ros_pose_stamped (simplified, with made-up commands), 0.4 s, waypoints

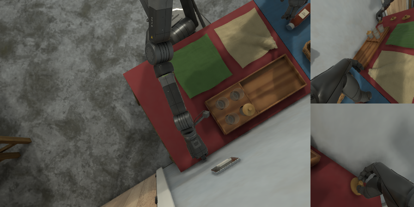R 607 -502 813, 27 -5 -96, 94 -17 28, 14, tips 15 33 125, 24 61 125, 7 62 126, -10 40 66, -21 39 60. L 375 183 977, 0 0 -100, -79 61 0, 68, tips 15 -6 124, 24 -88 125, 6 -88 125, -10 -40 67, -21 -39 60. Base. Camera 454 -646 2057, -12 11 -99, 66 75 0
right_pose: {position: {x: 0.6068, y: -0.5018, z: 0.8126}, orientation: {x: 0.761, y: 0.634, z: 0.091, w: 0.106}}
right_gripper: {position: 0.0139}
right_thumb: {thumb_x: 0.0151, thumb_y: 0.0327, thumb_z: 0.1248}
right_index: {index_x: 0.0237, index_y: 0.0613, index_z: 0.1254}
right_middle: {middle_x: 0.0067, middle_y: 0.0620, middle_z: 0.1256}
right_ring: {ring_x: -0.0100, ring_y: 0.0404, ring_z: 0.0658}
right_little: {little_x: -0.0212, little_y: 0.0388, little_z: 0.0597}
left_pose: {position: {x: 0.3747, y: 0.1833, z: 0.9770}, orientation: {x: -0.442, y: 0.897, z: 0.000, w: 0.002}}
left_gripper: {position: 0.0677}
left_thumb: {thumb_x: 0.0151, thumb_y: -0.0057, thumb_z: 0.1244}
left_index: {index_x: 0.0236, index_y: -0.0884, index_z: 0.1254}
left_middle: {middle_x: 0.0064, middle_y: -0.0883, middle_z: 0.1253}
left_ring: {ring_x: -0.0096, ring_y: -0.0401, ring_z: 0.0665}
left_little: {little_x: -0.0214, little_y: -0.0394, little_z: 0.0600}
base: {forward: 0.0000, left: 0.0000, turn_left: 0.000}

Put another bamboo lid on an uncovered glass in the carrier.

right_pose: {position: {x: 0.6065, y: -0.5017, z: 0.8110}, orientation: {x: 0.761, y: 0.634, z: 0.090, w: 0.106}}
right_gripper: {position: 0.0000}
right_thumb: {thumb_x: 0.0150, thumb_y: 0.0411, thumb_z: 0.1233}
right_index: {index_x: 0.0236, index_y: 0.0563, index_z: 0.1254}
right_middle: {middle_x: 0.0065, middle_y: 0.0563, middle_z: 0.1240}
right_ring: {ring_x: -0.0101, ring_y: 0.0402, ring_z: 0.0662}
right_little: {little_x: -0.0212, little_y: 0.0388, little_z: 0.0587}
left_pose: {position: {x: 0.3750, y: 0.1831, z: 0.9769}, orientation: {x: -0.442, y: 0.897, z: 0.000, w: 0.002}}
left_gripper: {position: 0.0681}
left_thumb: {thumb_x: 0.0153, thumb_y: -0.0054, thumb_z: 0.1244}
left_index: {index_x: 0.0240, index_y: -0.0887, index_z: 0.1254}
left_middle: {middle_x: 0.0061, middle_y: -0.0880, middle_z: 0.1253}
left_ring: {ring_x: -0.0098, ring_y: -0.0402, ring_z: 0.0662}
left_little: {little_x: -0.0212, little_y: -0.0394, little_z: 0.0601}
base: {forward: 0.0001, left: 0.0000, turn_left: 0.000}
